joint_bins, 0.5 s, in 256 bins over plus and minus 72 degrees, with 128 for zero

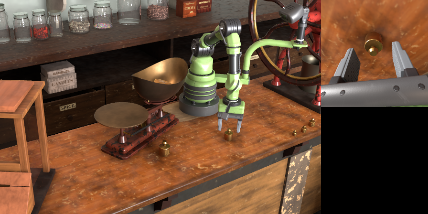R joints -29 50 118 -3 14 27, 244 133 52, -1 0 -100, -4 -100 0, 59. Camera 1767 87 890, -88 -13 -45, -15 99 2

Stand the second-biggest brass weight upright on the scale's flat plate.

128 131 126 128 127 128 159
